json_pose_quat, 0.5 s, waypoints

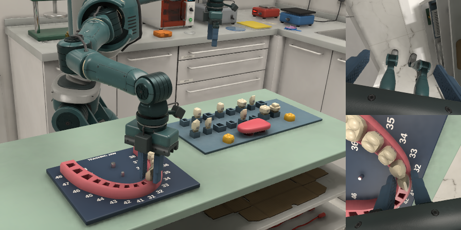R 187 -767 50, -1 0 -100, 84 -54 0, 26. L 454 112 159, 0 0 -100, 0 -100 0, 110. Base. Camera 156 -1611 560, 8 92 -39, 100 -7 5
{"right": {"position": [0.187, -0.767, 0.050], "rotation": [0.001, -0.877, -0.480, 0.003], "gripper": 0.026}, "left": {"position": [0.454, 0.112, 0.159], "rotation": [0.000, 1.000, 0.000, 0.000], "gripper": 0.110}, "base": [0.000, 0.000, 0.000]}

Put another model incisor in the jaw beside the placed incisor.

{"right": {"position": [0.194, -0.755, 0.086], "rotation": [0.000, -0.883, -0.469, 0.002], "gripper": 0.030}}
